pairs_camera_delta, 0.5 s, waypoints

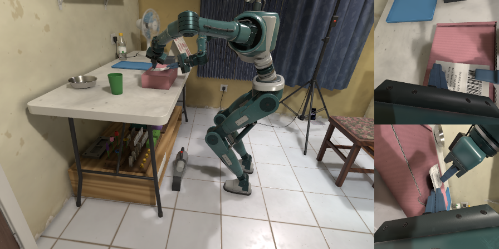R -111 -351 1343, -95 18 24, -27 -87 -40, 0. L -201 -359 1346, -26 37 89, 91 41 10, 0. Base. Camera 1153, 4 -88 -47

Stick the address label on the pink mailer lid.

R: position x=+0 y=-1 z=+0 grip=-1 | L: position x=+16 y=-3 z=-4 rotation rx=+0.2 ry=-0.2 rz=+0.1 grip=+1 | base forward=+0 left=+0 turn_left=+0.0
